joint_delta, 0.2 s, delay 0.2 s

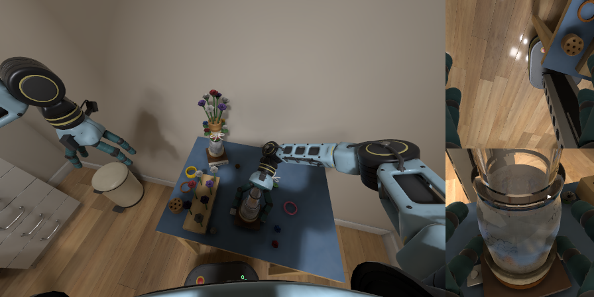R joints 71 35 -114 74 -34 85 141, 316 -113 76, -77 49 -41, 54 84 0, 88, tips 19 -52 131, 19 52 131, -19 41 132, -19 -41 132. L joints 97 72 -87 116 96 -98 134, 419 300 280, 0 0 -100, 0 -100 0, 112, tips 19 66 131, 19 -66 131, -19 -66 131, -19 66 131. Torso joints 753. Base. Camera 130 -5 648, 63 -5 -78, -7 -100 0

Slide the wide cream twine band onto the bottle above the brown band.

R500500500501500500500505t500498500i500502500m500509500r500491500 B500500500
